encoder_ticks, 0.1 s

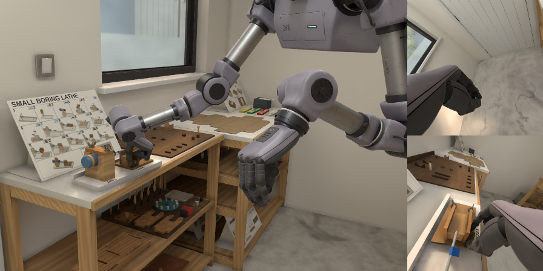R joints 28 4 42 -24 -97 161, 456 -419 48, 14 -23 -96, -90 -43 -3, 10, tips 15 29 124, 22 64 126, 5 44 70, -11 41 63, -27 39 56. L joints -20 10 135 0 -80 0, 345 321 213, -3 16 -99, -100 5 4, 0, tips 14 -41 123, 21 -51 125, 5 -50 125, -11 -51 122, -29 -52 109. Torso joints 787. Base. Camera 670 887 493, -33 -91 -25, -94 33 4
2370,2089,2521,1770,950,3878,10,15,29,124,22,64,126,5,44,70,-11,41,63,-27,39,56,1821,2162,3586,2049,1135,2050,0,14,-41,123,21,-51,125,5,-50,125,-11,-51,122,-29,-52,109,787,0,0,2048

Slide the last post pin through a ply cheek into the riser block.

2331,2074,2586,1761,921,3878,10,15,29,124,22,64,126,5,44,74,-12,40,65,-27,38,59,1821,2162,3586,2049,1135,2050,0,15,-43,123,21,-48,124,5,-49,125,-11,-51,122,-29,-52,109,787,0,0,2048
